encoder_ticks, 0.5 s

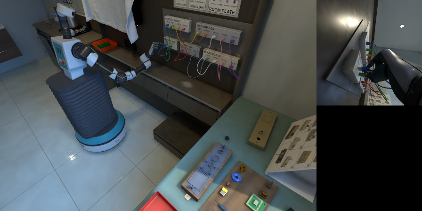R joints 36 25 70 -110 -61 117, 609 -501 1000, 49 -87 7, -15 -1 99, 0, tips 15 36 124, 17 57 126, 7 45 63, -10 43 56, -22 42 51. Torso joints 202. Base. Camera -488 -1435 1643, 53 51 -68, 65 -76 -7
2460,2333,2839,792,1351,3376,0,15,36,124,17,57,126,7,45,63,-10,43,56,-22,42,51,202,0,0,2048

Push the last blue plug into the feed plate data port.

2472,2329,2822,782,1352,3384,0,16,51,119,19,41,119,7,45,63,-10,43,56,-22,42,51,202,0,0,2048
